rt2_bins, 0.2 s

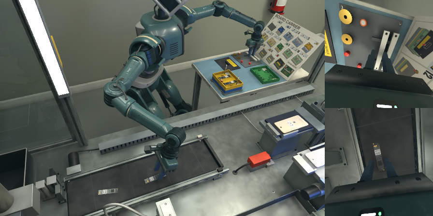R 317 -647 35, -23 -25 -94, -74 67 0, 32. L 499 502 7, 1 0 -100, 70 71 0, 21. Base. Camera 555 -1099 894, -31 65 -69, 90 43 -1

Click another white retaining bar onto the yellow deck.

0 128 128 128 128 128 128 181 126 126 128 128 128 128 207 128 128 128
